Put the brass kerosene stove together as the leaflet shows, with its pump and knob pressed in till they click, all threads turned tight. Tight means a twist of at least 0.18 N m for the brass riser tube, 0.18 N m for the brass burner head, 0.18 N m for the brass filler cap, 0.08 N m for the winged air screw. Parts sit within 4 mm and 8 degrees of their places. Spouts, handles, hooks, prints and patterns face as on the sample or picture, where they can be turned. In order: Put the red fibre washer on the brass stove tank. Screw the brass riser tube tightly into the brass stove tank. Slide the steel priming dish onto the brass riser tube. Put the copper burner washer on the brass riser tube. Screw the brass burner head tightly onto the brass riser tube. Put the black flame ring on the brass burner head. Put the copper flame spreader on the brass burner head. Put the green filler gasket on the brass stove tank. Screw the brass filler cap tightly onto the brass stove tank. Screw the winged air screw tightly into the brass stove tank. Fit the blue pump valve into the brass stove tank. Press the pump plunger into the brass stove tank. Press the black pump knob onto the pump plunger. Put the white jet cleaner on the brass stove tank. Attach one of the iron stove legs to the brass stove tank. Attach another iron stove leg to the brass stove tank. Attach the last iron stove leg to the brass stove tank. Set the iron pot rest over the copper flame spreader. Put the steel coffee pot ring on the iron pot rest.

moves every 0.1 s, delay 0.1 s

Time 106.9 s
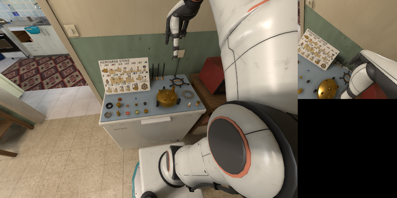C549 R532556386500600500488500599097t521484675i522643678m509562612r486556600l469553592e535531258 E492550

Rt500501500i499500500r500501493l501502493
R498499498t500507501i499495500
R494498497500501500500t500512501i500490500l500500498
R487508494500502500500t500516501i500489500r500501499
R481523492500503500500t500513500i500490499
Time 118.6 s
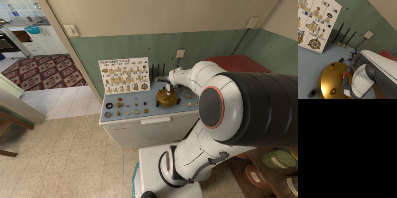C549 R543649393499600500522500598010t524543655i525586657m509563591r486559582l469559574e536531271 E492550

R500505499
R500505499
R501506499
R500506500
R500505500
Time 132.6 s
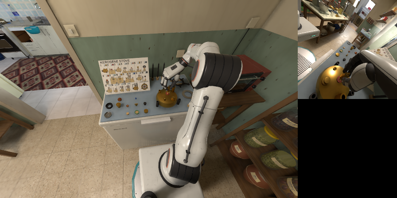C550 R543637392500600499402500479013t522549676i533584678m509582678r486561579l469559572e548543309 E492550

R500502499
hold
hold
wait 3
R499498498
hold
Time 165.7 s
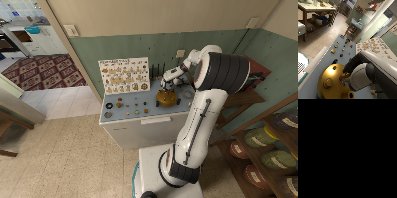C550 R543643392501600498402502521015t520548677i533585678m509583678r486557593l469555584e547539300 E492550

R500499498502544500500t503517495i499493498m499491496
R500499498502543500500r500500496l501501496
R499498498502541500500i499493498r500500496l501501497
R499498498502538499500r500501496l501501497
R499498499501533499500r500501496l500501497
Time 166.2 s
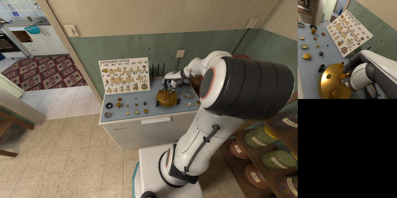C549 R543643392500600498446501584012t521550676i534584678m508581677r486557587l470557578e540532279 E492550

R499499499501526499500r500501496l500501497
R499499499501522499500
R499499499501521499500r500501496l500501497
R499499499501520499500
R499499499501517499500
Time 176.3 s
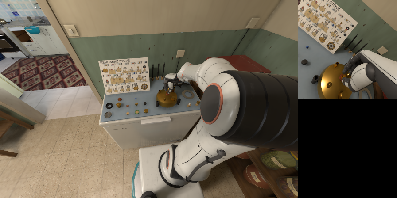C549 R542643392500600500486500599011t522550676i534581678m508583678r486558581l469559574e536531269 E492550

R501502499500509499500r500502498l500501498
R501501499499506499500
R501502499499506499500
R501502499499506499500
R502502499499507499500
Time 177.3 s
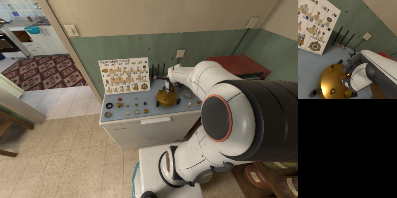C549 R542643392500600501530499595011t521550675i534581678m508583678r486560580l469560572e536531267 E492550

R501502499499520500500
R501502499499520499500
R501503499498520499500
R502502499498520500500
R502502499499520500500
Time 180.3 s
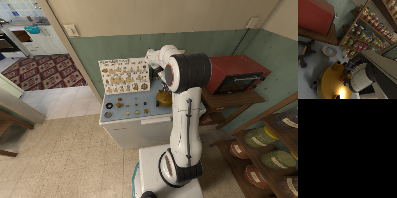C550 R542643393502600500590498456011t517549675i534578677m509584678r486561579l469560572e528542308 E492550

hold
R500502498499502501500t512528490
hold
hold
R500502497500503501500
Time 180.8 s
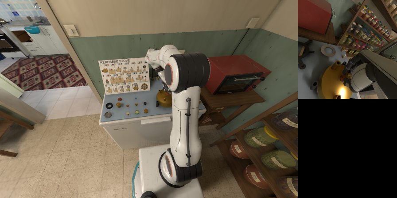C550 R542643393502600500588498453010t517549675i534578677m508583678r486561579l469560572e528543309 E492550

R500502497500504501500t513529490i497490496m500481491
R500502498500505501500
R500502498499505501500
Rt514529489
R500502498500502500500
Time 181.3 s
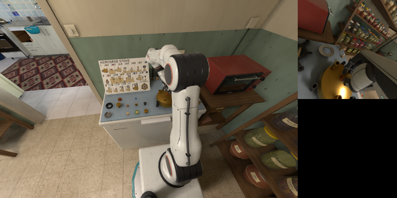C550 R542643393502600499585498448010t517549675i534578677m509584678r486561579l469560572e528543310 E492550

hold
hold
R500502498500502501500t515529489i497489496m499480490
R500502498500504501500
R500502498500504501500
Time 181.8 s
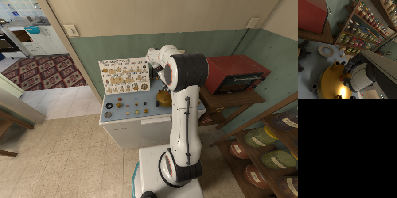C550 R542643393502600500584498446010t518550675i534579677m509584678r486561579l469560572e528544311 E492550

R500502499500504501500
Rt516529489
hold
hold
R500500498500495501500t506515495i498495498m499489495
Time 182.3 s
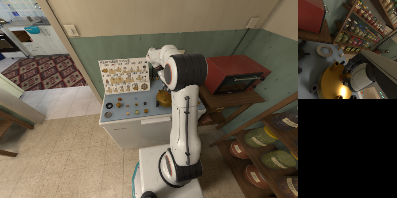C549 R542643393502600500582498443011t522549676i534578677m509584678r486561579l469560572e528544312 E492550

R500498498500489501500t496500500i500501500m500500501
R500498498500487501500t495499500i500501500m500501500
R500496498500488500500t496499500i500501500m500502500
R500488498501492500500t497499499i500502500m500503499
R499479498t499498499i500502500m500503500
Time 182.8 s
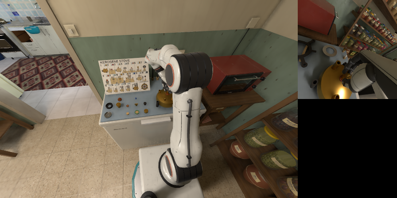C550 R542641392502600500592499461016t518546676i535582677m509585678r486561579l469560572e528541305 E492550

R496468498500499500500t501493500i500510500m500507500r500498505l501497503
R489464496499497501500t502494501i499510500l500498504
R474474490500493501500t503496501r500497510l501497508
R459489485500491501500i499503501r500499506l500500505
R455500484500491500500r500500505l501499503
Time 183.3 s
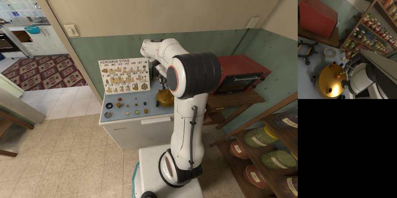C549 R531628389500600500595500470031t520540676i534592678m509592678r486558588l469556579e526537298 E492550

R460504486499492501500r500500503l501500502
R468505488499493501500r500500503l501500502
R476504491500494501500r500500503l500500502
R484503494500496502500r500499502l500500502
R490501496499498502500r500499502l500500502
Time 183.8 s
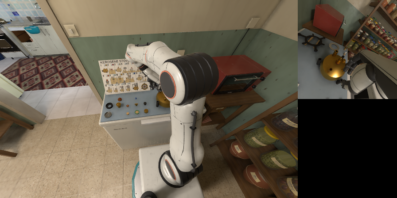C549 R515630384500600500598500481031t521540676i533592678m509592678r486558592l469556582e523537295 E492550

R496500498l501500502
Rl501499501
Rl501499501
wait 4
R502499500
hold
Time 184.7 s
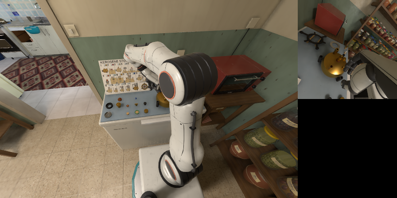C550 R514630384499600500598501482031t521540676i533592678m509592678r486557594l470555584e523537295 E492550

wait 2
Rt501499501i500503501m500499499
Rt500487503i499517503m499488492
Rt500468503i496536503m498471466
Rt500453499i492544499m499470442
Rt501457496i493539495m500483445
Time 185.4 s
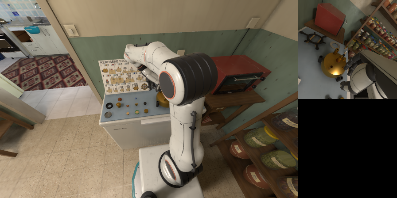C550 R514630384499600500598501482053t521520680i531618682m507570656r486557594l470555584e523537295 E492550

Ri492522495m502499465
Rm501501485
Rm501501493
hold
hold
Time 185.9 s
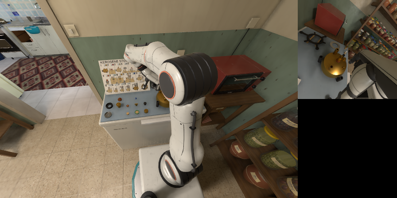C550 R514630384499600500598501482099t522485675i522648676m509562607r486557594l470555584e523537295 E492550

R496494497501498500500t500502501i500491502
R489490495501495500500t500507501i500486502
R480495491501490500500t500511501i500483501
R474505489501485499500t500513501i500487500
R471510487502482499500i500488500
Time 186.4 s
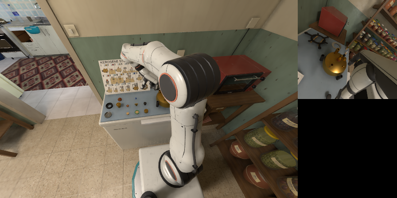C550 R507629382499600501600501493084t522492676i522632678m509562606r486557594l470555584e522536291 E492550

R471510487502482500500i500494500
R471509487502482501500t499503498i499494500
R471509488502481501500t499508499i499496500
R471509488502482501500t500511500
R471509488502482501500t501500500i500498500
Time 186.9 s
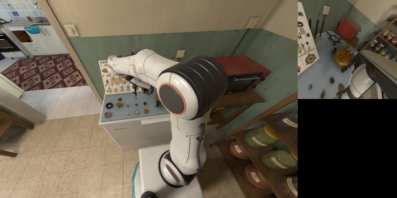C549 R491635376500600504596499528065t521505677i521621678m509562606r486557594l470555584e521534283 E492550

R471509488502482501500t501507501i501491500m500500498r500500498l500500499
R472510488502482502500t500501500i501500500m500500499r499500500l500500501
R472510488501482502500t500504500i500502500r500500501
R471509488501481502500t499502499m500500501r500500501l500500501
R471509488502481502500
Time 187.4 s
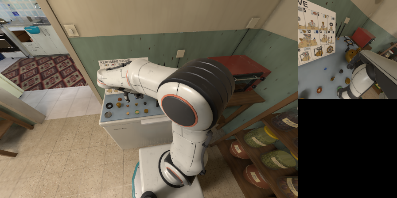C549 R474640370498600506581498558059t522511677i522619678m509562605r486557594l470555585e521533279 E492550

R472509488502482502500t500502500
R472509489501482502500
R472509489501482502500
R472510489501482503500
R472509489501482503500
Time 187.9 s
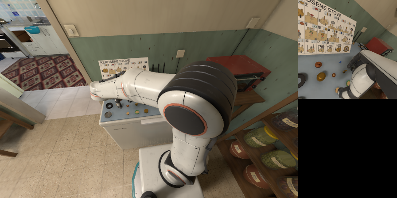C549 R457646364493600507557498582057t521513677i521620678m509562606r486557594l469555585e521533276 E492550

R472509490501482502500
R471509490501481503500
R472509490501481503500
R473509489501482503500
R472510490500482503500
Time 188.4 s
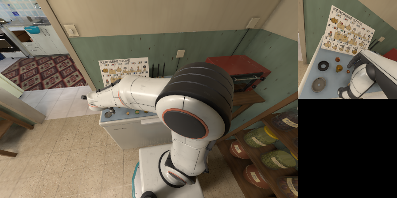C549 R441652358488599506525497597057t521513677i521620678m509562606r486557594l469555585e519533276 E492550

R471511490500482502500
R472512491500482502500
R473513491500482503500
R480516493500486503500
R487517496500491503500
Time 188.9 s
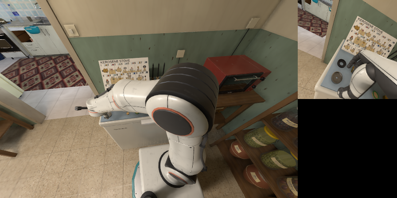C549 R425659352484599501492498600057t521513677i521620678m509562606r486557594l469555585e514534278 E492550

R494515499500496502500
R499510501
R502505501
hold
hold
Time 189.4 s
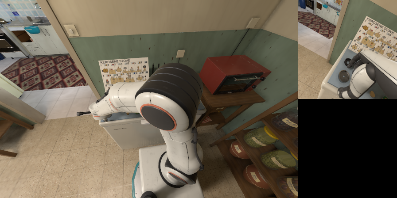C549 R422665351483598500486498599057t521513677i521620678m509562606r486557594l469555585e511535280 E492550

hold
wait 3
R500502500
R500504500
R500505500
R501505500
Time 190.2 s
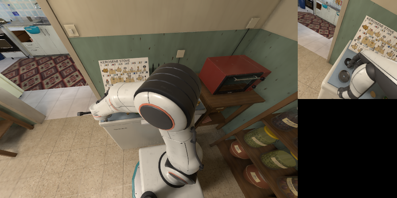C549 R422666352482598500486498599057t521513677i521620678m509562606r486557594l469555585e510536281 E492550

R501505500
R501505500
R501505500
R501505499
R501504499
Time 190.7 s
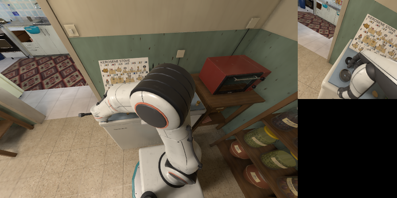C549 R422670352482598500486498599057t521513677i521620678m509562606r486557594l469555585e508537282 E492550

R501504500
R501505500
R501499499
R501499499
hold
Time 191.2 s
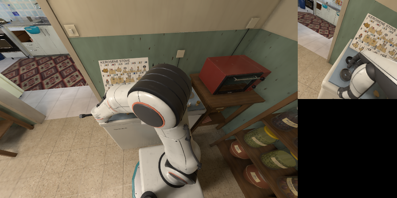C549 R422670352482598500486497599057t521513677i521620678m509562606r486557594l469555585e508537282 E492550

hold
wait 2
Rt500501500i500498500
Rt500504500i500495500
hold
Rt500504500i500495500
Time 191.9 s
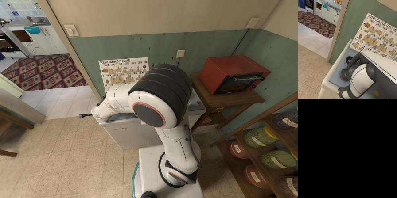C549 R422671352482598500486498599053t521516677i521617678m509562606r486557594l469555585e508537282 E492550

Rt500504500i500495500
Rt500504500i500495500
Rt500504500i500495500
Rt500504500i500495500
Rt500504500i500495500
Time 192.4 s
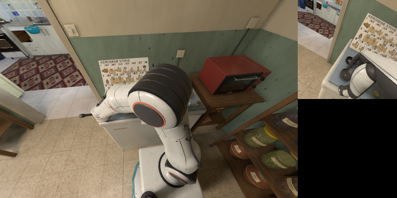C549 R422671352482598500486498599045t522521677i521613678m509562606r486557594l469555585e508537282 E492550

Rt500504500i500495500
Rt500504500i500495500
Rt500504500i500495500
Rt499504500i500495500
Rt499505500i500494500
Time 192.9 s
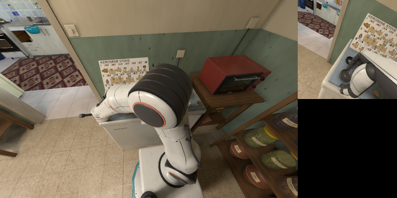C549 R422670352482598500486498599039t522526677i521609678m509562606r486557594l469555585e508537282 E492550

Rt500505500
Rt500505500i500494500
Rt500506500i500494500
Ri500493500
Rt500506499i500493499
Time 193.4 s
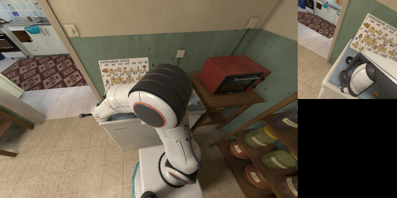C549 R422670352482598500486498599033t521530677i521604679m509562605r486557594l469555585e508537282 E492550

Rt500504499i500495499
Rt500508498i501492498m500500498r500500497l501500498
Rt501512498i502489498m500499495r500500496l501501496
Rt501513498r500500496
Rt501512498m500500495r500500496l501501496
Rm500500495r500500496l501501496
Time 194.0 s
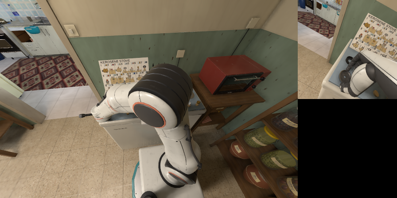C549 R422670352482598500486498599031t522530677i522603678m509561600r486557590l470556581e508537282 E492550

Rr500500496
Rm500500496r500501496l500501497
R501500501m500500496r500501496l500501497
R503492501
R507483502500501500500m500500496r500501496l500501497
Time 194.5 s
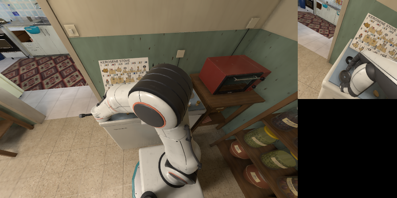C549 R422670352483598500486498599031t522530677i522603678m509562594r486558584l470558576e509537282 E492550

R517474506501504500500
R529470509500507500500m500501497r499501497l500501497
R538470511500509500500m500502498r499502498
R543472514500510500500
R548477516500510500500
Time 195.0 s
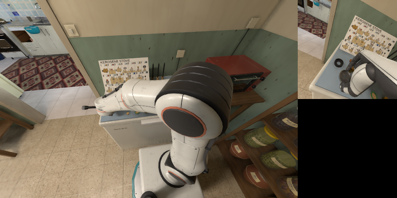C549 R438655357482598503499497600031t522530677i522603678m509563589r486560580l469559572e523532274 E492550

R551482517499510500500
R552485517500511499500
R552486517500511499500
R552486517500511499500
R552485517500511499500
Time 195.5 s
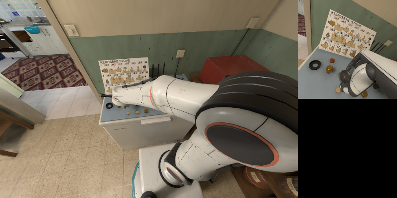C549 R465646366482598506519498598032t522530677i522603678m509564589r486560580l469559572e536531265 E492550

R552485517500511499500
R552485517500511499500
R552485518501511498500
R551485517501510498500
R551486517500511499500
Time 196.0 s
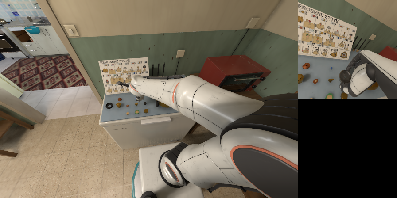C549 R492639375484598509537498593032t522531677i522603678m509564589r486560580l469559572e541531256 E492550

R552485518500511499500
R552485518501511499500
R552485518501511498500
R551485517501511498500
R550485518501511499500
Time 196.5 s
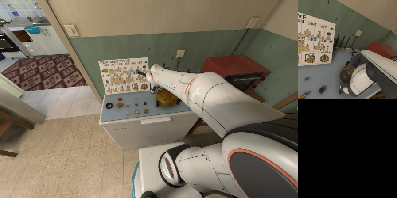C549 R520631385486598512554498584032t522531677i522603678m509564589r486560580l469559572e539532253 E492550

R548487516500511499500
R544489515500509498500
R535496512501507498500
R526503509501505499500
R514508505
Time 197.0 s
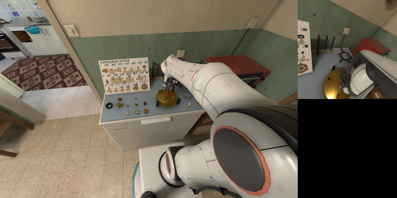C549 R541628392487598514566498575032t522531677i522603678m509564589r486560580l469559572e536531257 E492550

R505509502
R501507500
hold
R501500500500501499500
hold
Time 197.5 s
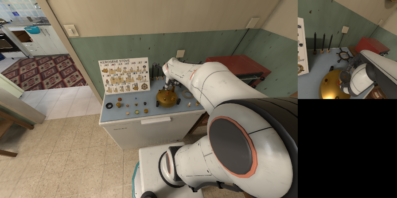C549 R542631392488598514567497574032t522531677i522603678m509564589r486560580l469559572e536531259 E492550

hold
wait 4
R500500499
R499501498
R499502498
R500504498
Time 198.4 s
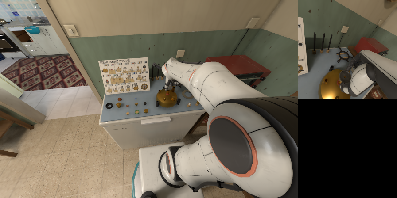C549 R542631392489598514567497574032t522531677i522603678m509564589r486560580l469559572e536531259 E492550

R500505499
R500506499
R500505500
R500505500
R500505500
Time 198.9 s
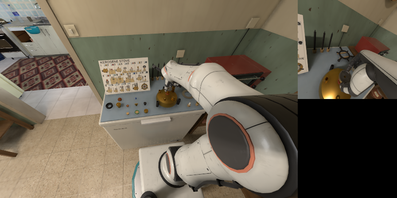C549 R542634392489598514567497574032t522531677i522603678m509564589r486560580l469559572e536531260 E492550

R501505499
R501505499
R500505500t502512498i500490498r500502499
R500503500
hold
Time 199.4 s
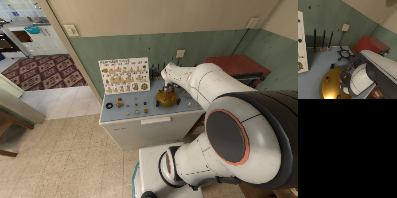C549 R542637392489598514567497574031t522531677i521603678m509564589r486561579l469559572e536531262 E492550

hold
Rt500506499i501494499
Rt499500500i500499500
Rt499499500i500501500
Rt500498500i500501500
Rt500498500i500502500
Rt500497500i500503500
Rt500494500i501506500m500499505r500499502l500499502
Rm500499508r500497509l501497507
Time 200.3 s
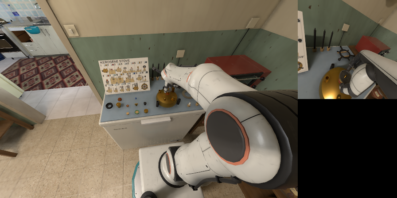C549 R542637392489598514567497574038t522526677i521608678m509563590r486561579l469559572e536531262 E492550

Rt499496500m500499508r500498506l501498505
Rm500500509r500496506l501498508
Rm500500508r500497505
Rl501499506
R500495500m500500503r500500503l501500503
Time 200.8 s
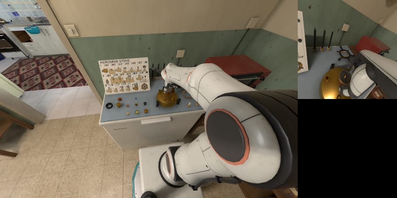C549 R542637392489598514567497574043t521522677i521611678m509562604r486556590l469556582e536531262 E492550

R500487499r500500502l501500502
R495480498500498500500r500501502
R484478497498494499500m500500501r500501502
R471480495496490497500r500501502
R461485493495488495500
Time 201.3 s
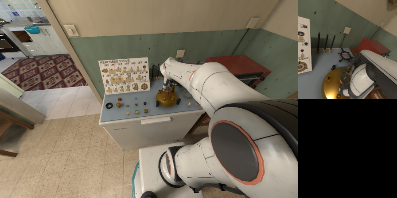C549 R535628391490599511561497579043t521522677i521611678m509562605r486557593l470556584e537531257 E492550

R458490493495487495500
R461494493495487495500
R467495494496488496500
R473496495496491497500
R480496496497493498500
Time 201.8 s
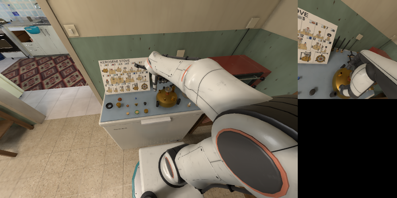C549 R516624387499600502543499590043t521522677i521611678m509562606r486557594l470556584e538531259 E492550

R487498497498495499500
R493498498
hold
hold
R501500500
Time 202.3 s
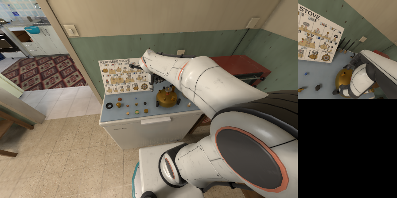C549 R512623386500600500539500592043t521522677i521611678m509562606r486557594l470556584e538531259 E492550

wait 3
Rt500497500i500504501
Rt500486502i499516502
Rt500473501i500528501
Rt500470499i500529498
Rt500476497i501521496
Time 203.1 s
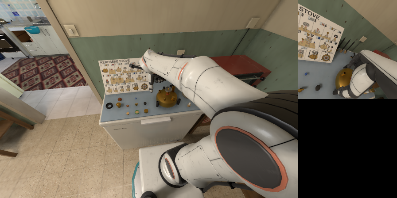C549 R512624386500600500539500592074t521503679i521634680m509562606r486557594l470556584e538531260 E492550

hold
hold
hold
hold
hold
